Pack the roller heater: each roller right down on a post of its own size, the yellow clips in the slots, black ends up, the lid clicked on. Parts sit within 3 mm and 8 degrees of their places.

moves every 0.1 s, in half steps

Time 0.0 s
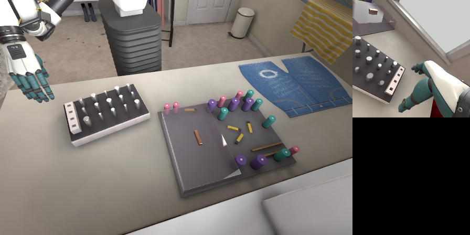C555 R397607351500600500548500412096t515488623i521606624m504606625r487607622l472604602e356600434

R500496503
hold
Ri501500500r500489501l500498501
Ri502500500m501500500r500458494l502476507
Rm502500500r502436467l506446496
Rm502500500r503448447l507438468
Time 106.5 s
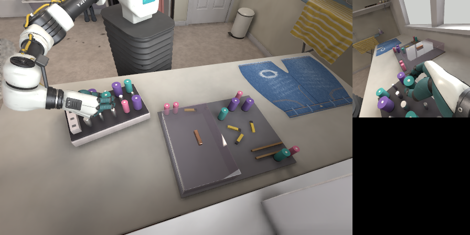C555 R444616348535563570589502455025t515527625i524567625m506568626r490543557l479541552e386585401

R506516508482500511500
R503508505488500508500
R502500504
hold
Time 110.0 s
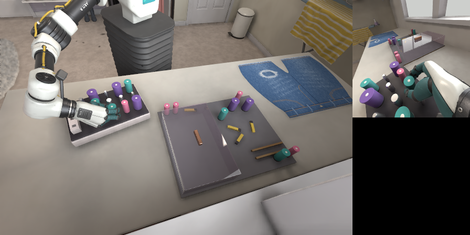C555 R445633348531569565589503454028t515525625i524567625m506570626r490543557l479541552e387591403

Rt500494500i500506500m500504500r500500501l500500501
Rt500493500r500500503l500498503
R499494504r500498505l500498505
R499492504t500499500r500499503l500500504
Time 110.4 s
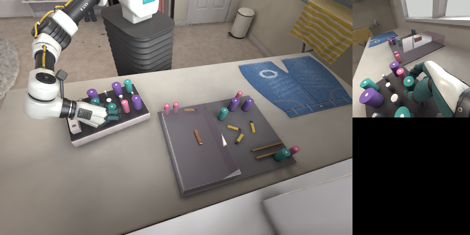C555 R445633348532569565589503454039t515519625i524573625m506573626r490542560l478539554e387591403

R499488504r500497504l500500503
R500472503m500500499r500498504
R499452502t499500500i500501500m500501499l500500502
R494432492496506505500
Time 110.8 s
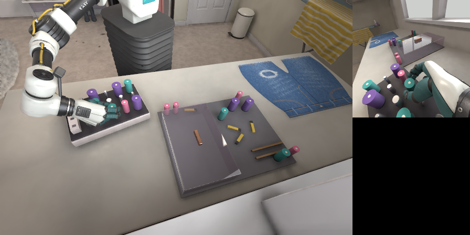C555 R445628348531569565589502454039t515520625i524573625m506574625r490540564l478540558e386589403

R486428480492512509500t500499500r500501502l501500501
R476448461488520514500l501500501
R470474446484526518500
R467496437482528521500l500499501
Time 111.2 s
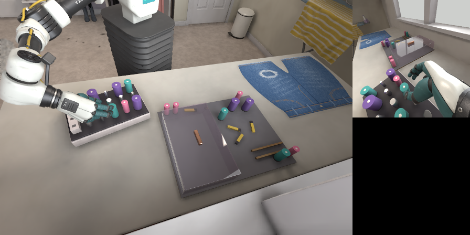C555 R441619340532576557583506444040t515519625i524574625m506575625r490540566l479540559e383581402

R465500436480530523500
R465502436480530523500
R465502436480530523500
R467502437480530523500
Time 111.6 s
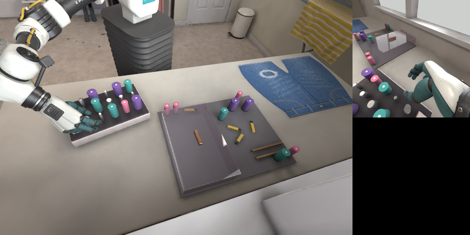C555 R435621326530586541569510428040t515519625i524574625m506575625r490541566l478539560e384581402

R467502437482530524500
R468502439482530524500
R468504439482530524500
R470504437480528523500
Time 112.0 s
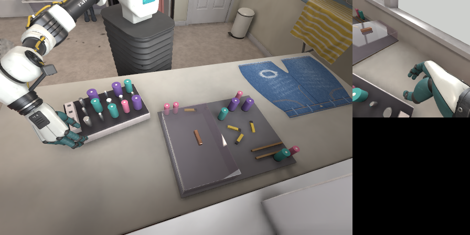C555 R428622313522594525552510415040t515519625i524574625m506575625r490541566l478539560e389586400

R468504436480528523500
R468504436480530523500
R468506436482530524500
R471508438482530524500
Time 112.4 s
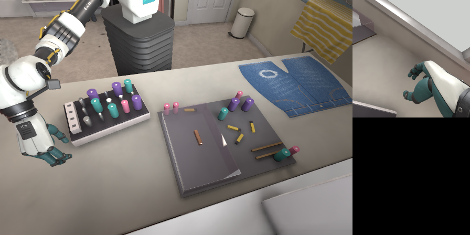C555 R421624300512599510533506406040t515519625i524574625m506575625r490541566l478539560e400591396

R474512444483526523500
R481518457486520517500
R487522475490512512500
R495516490
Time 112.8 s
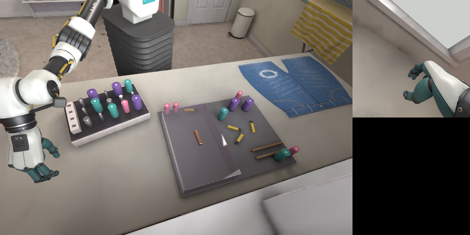C555 R416627290501600501519501402040t515519625i524574625m506575625r490541566l478539560e412592392

hold
hold
hold
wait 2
R499496507500502500500
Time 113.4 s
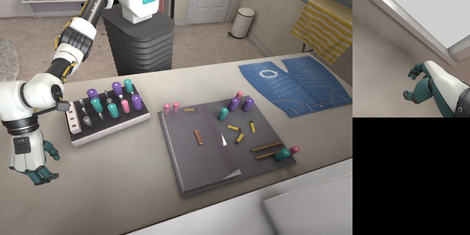C555 R416629289500600500519500402040t515519625i524574625m506575625r490541566l478539560e413592392

hold
hold
hold
hold
B504503504
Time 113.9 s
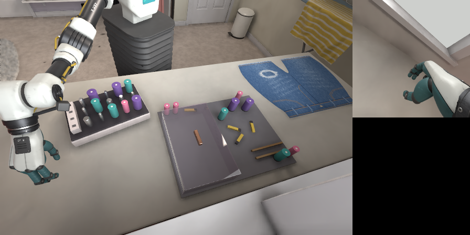C555 R416629289500600500518500402040t515519625i524574625m506575625r490541566l478539560e412593393

B510508512
B518514521
B525520529
B532525536
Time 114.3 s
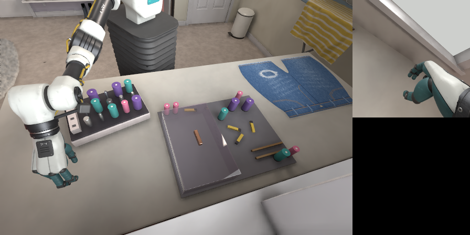C555 R435628287501600500523500403040t515519625i524574625m506575625r490541566l478539560e426593390

B538529543
B542533549
B545537553
B547539556
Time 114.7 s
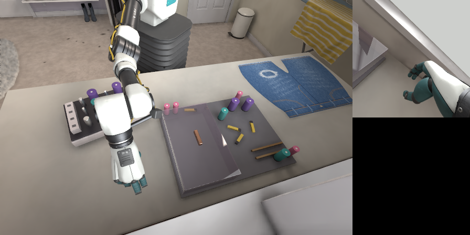C555 R487629284500600500536500407040t515519625i524574625m506575625r490541566l478539560e464593385

B549540557
B548540557
B548539556
B545537553
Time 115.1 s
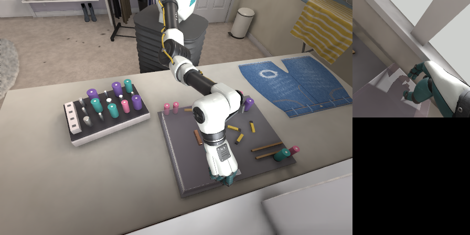C555 R549629291500600500551500414040t515519625i524574625m506575625r490541566l478539560e509593387

B542533548
B537530543
B532525537
B525520530
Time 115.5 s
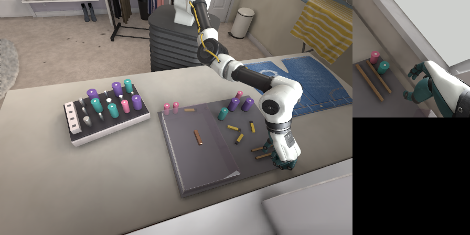C555 R596629303500600500561500421040t515519625i524574625m506575625r490541566l478539560e544593393

B518514521
B510508513
hold
hold
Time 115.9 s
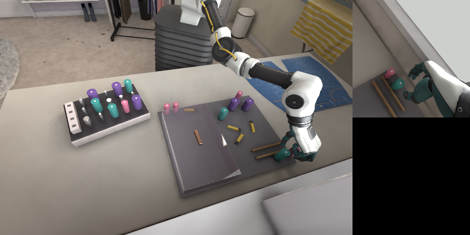C555 R611629309500600500564500424040t515519625i524574625m506575625r490541566l478539560e556593396

hold
hold
hold
hold
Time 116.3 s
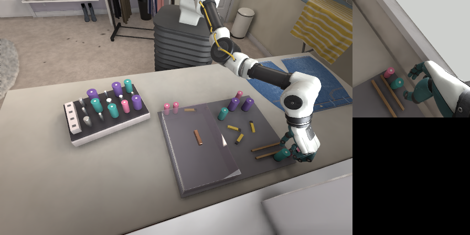C555 R610629309500600500564500423040t515519625i524574625m506575625r490541566l478539560e556593396

hold
hold
R496496505
hold
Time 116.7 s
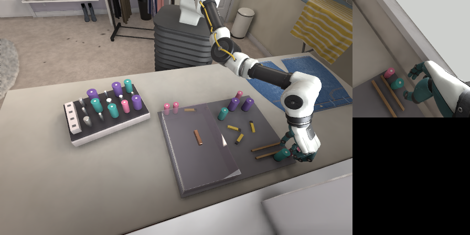C555 R610629309500600500564500423040t515519625i524574625m506575625r490541566l478539560e556593396

hold
hold
R507508511
R514520515
R520526517
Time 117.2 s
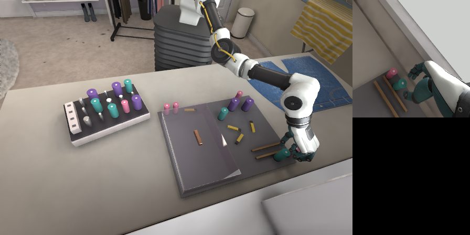C555 R612632310500600500564500423040t515519625i524574625m506575625r490541566l478539560e556594397

R515524513
R508532509
R501544508
R496546505
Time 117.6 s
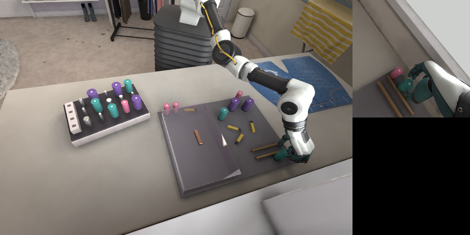C555 R614639311500600500564500423040t515519625i524574625m506575625r490541566l478539560e558596399

R497538503t500506500i500495500m500495500
R497522503m500490500
R499508504t500506500i500495500m500490500
Rt500506500i500494500m500495500
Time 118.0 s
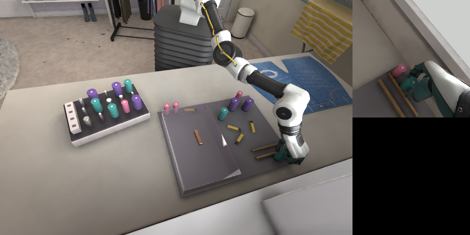C555 R614644311500600500564500423028t515525625i524569625m506566625r490541566l478539560e559597400

R498496506t500502500i500497500m499500500
Rt500512497i499495499m500495498r500500498l501500499
Rt501521493i499492497m500490496r500500497l501500497
hold
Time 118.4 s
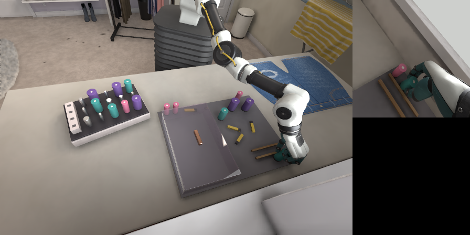C555 R614644311500600500564500423023t515528624i524567625m506566625r490540564l479539558e559598400

R496484505t501517495i499491498m500489497r500500497l501500497
R496464505t501516496r500500497l501501497
R489438504500494500500
R473416503500486500500t501515496m499490496r500500497l500500498
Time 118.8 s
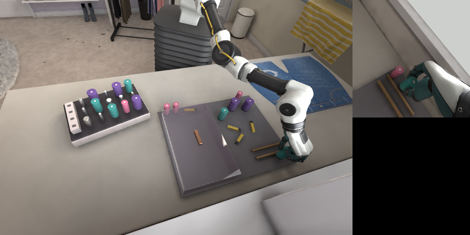C555 R613637311500600500566500425023t515527624i524566625m507565626r490540561l479540555e558597399

R456404502500476500500t501514496i499494498m499492497r500500497l500500498
R443402502500470500500t501513496m499493497l500500498
R438410502500466500500r500501497l500501498
R438418502500466500500t502514496
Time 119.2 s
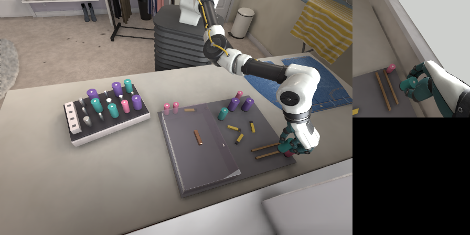C555 R603620310499600500579500439024t515527624i524566625m506565625r490541558l479540552e547590393

R448438503500470500500t502517495i499493498m500492496l500501499
R463464503501480498500t502520494i499492498m500490496r499501499l500501499
R479486506501488498500t501515497i499494499m500493498
Rt501515496r499501499l500501499
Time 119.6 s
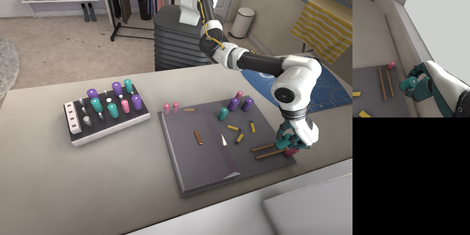C555 R597614310500600500587500450023t516527624i524566625m506565625r490542557l478541551e541584391

R495496506i499493498m500492497r500501499
Rt501513497i499493498
Rt500512497i499494498m500493497
Rt500511497r500501500
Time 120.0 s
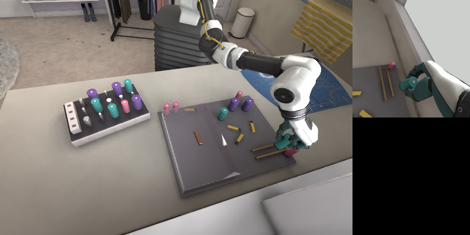C555 R597614310500600500587500450024t515527624i524566625m506565625r490542556l478542551e541583391

Ri499495499 B499501495
B497502485
Rt501513497 B495503472
B493504461
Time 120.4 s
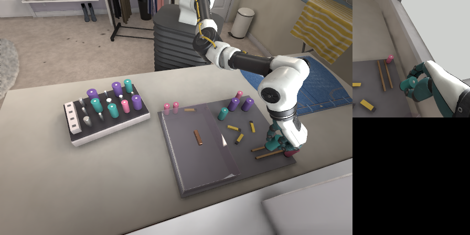C555 R585614308500600500584500445024t515527624i524566625m506565625r490543556l478542551e535583392

B491506451
B490508442
B489509434
R499494507 B488509427
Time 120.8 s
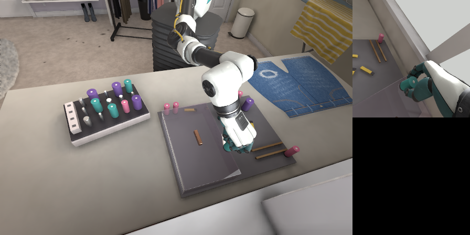C555 R545614307500600500573500432024t516527624i524566625m506565625r490543556l478542551e512583397

B486510422
B486510419
B485511416
Rt500512497 B486511416
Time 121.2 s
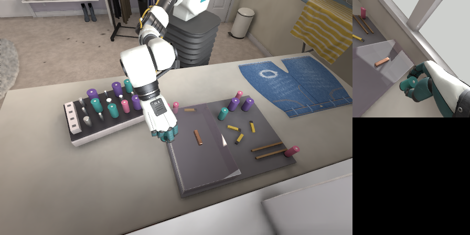C555 R491614316500600500555500417024t515527624i524566625m506565625r490543556l478542551e481583411

B486511418
B486510420
B487509426
B488509431
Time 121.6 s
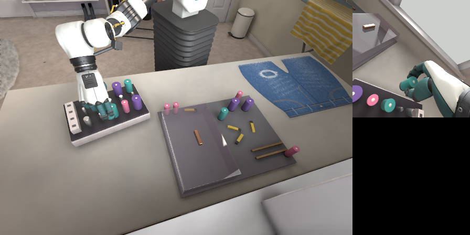C555 R444614336500600500536500407024t515527624i524566625m506565625r490543556l478542551e454583432

B490508439
B491507447
B492505458
B494503469
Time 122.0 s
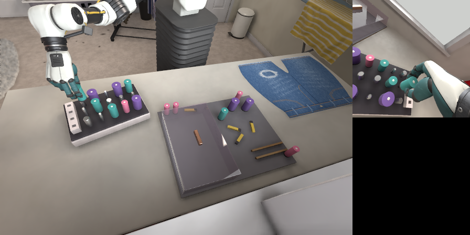C555 R416614354500600500522500402024t515527624i524566625m506565625r490543556l478542551e439583449

B497502480
hold
hold
hold
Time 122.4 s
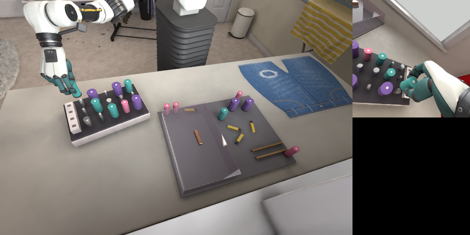C555 R412614357500600500520500402024t515527624i524566625m506565625r490543556l478542551e435583453

B500500499
hold
hold
hold
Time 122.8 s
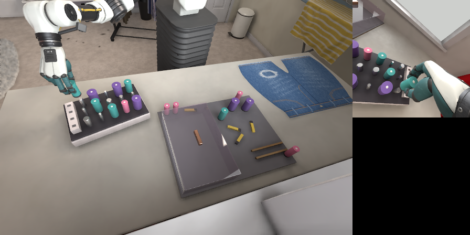C555 R411614358500600500519500402024t515527624i524566625m506565625r490543556l478542551e435583453

hold
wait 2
R498512514
R496528520
R494542519
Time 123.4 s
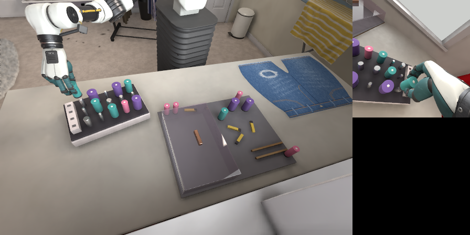C555 R411617359500600500519500402024t515527624i524566625m506565625r490543556l478542551e433584456

R499546510
R503554505
R505562504t500509498i499496499m500495498
R502552507t500503500i500499500m500498500
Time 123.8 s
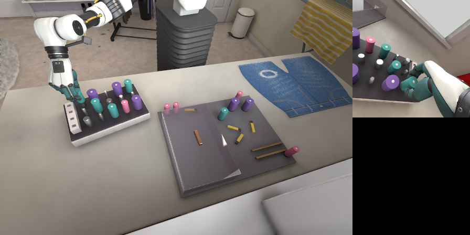C555 R410628360500600500519500402024t515527624i524566625m506565625r490543556l478542551e432587458

R503538505t500499500i500501500m500501500
R502520507
Ri500501500
hold
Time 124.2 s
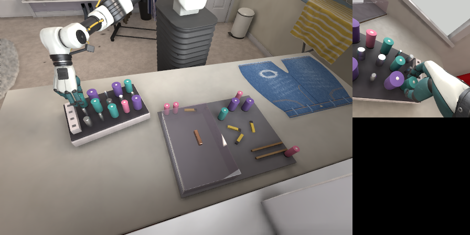C555 R410634360500600500519500402027t515525625i524568626m506566625r490543556l478542551e432589458

hold
hold
R502494504t500495500i500505500m500506500r500500501l500500501
Rm500507500r500498503l500498504
R503492505l500499503
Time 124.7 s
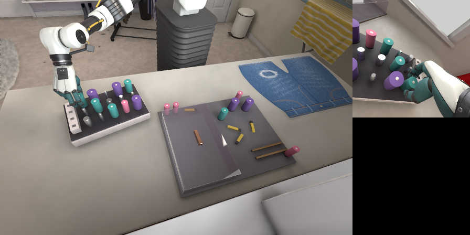C555 R410633360500600500519500402036t515521624i524572626m506572625r490542558l478541553e433589458

R503488505t500499500m500502500r500498506l501498505
R500468506r500499505
R506446505t500502500i500499500r500499506l501499505
R525430505500496500500m500498500r500500502l500500502
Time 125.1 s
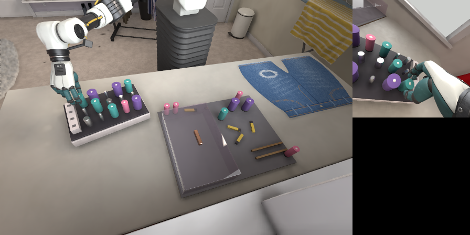C555 R411627359500600500519500402036t515521624i524572626m506573625r490540564l479539558e432587458

R552432507500492500500r500500502l500500502
R586452508500486500500r500500501l500500501
R613476510500480500500
R628492510498478499500r500500501
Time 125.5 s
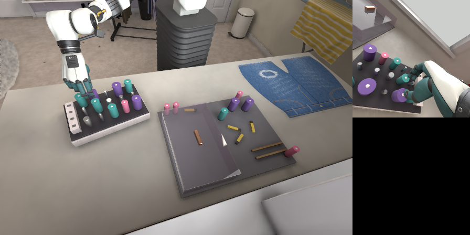C555 R427620360500600500529500404034t515522624i524572626m506571625r490540566l478539559e428585461

R630496511498478499500
R630496511501478498500
R630496511501478498500
R630494511498478499500
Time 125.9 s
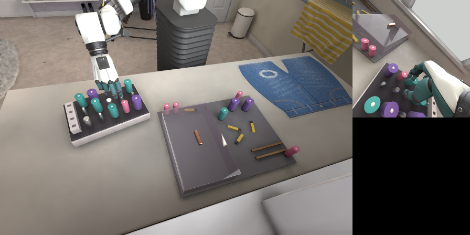C555 R452620361500600500543500410034t515522625i524572626m506571625r490540566l478539559e432591460

R629496513498480499500
R627498514500480500500
R627500514500478500500
R629504516500478500500
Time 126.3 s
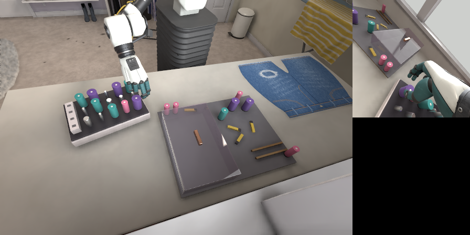C555 R476620363500600500555500416034t515522624i524572626m506571625r490540566l478539559e444603455

R628504517500478500500
R628506517500480500500
R626506519500480500500
R626508521500480500500
